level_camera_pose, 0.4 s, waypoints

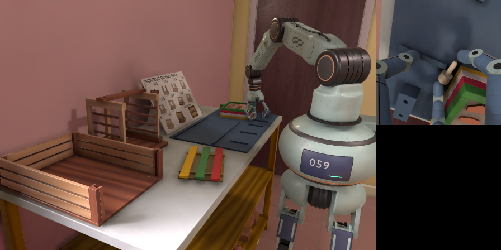R 383 422 1538, 12 99 -5, -82 12 56, 61, tips 0 -39 146, 34 20 146, -33 19 147. Base. Camera 1253, 0 30 96, 100 -2 0
R596606635512599495418512556061t500500500i500500500m500500500 B500500500

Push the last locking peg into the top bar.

R596606635512599495418512556048t500507500i494496500m507497500
